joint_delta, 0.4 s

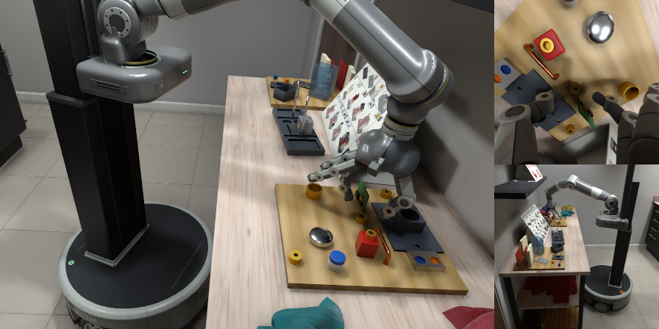R joints -9 63 -42 65 17 81 144, 732 -141 872, -5 2 -100, -94 34 5, 58, tips 0 -42 176, 30 123 158, 0 40 178, -30 124 157. Torso joints 746. Base. Camera 643 -781 1329, -24 80 -55, 94 34 8

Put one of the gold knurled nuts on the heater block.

R501518507504518475504465t500519500i500502498m500480500r500500500 B500500500
